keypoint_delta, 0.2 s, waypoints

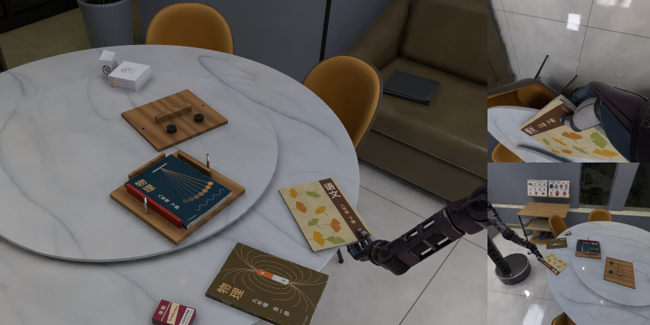R 338 1039 968, -31 0 95, 0 100 0, 3, tips 13 33 104, 18 49 104, 3 49 105, -10 50 102, -23 49 92. Base. Camera 1020, 1 63 77, 100 -2 0

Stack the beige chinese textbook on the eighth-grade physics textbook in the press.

R500494499501504500501495500t505533478i499483491m501487493r500496498l501496499 B500500500
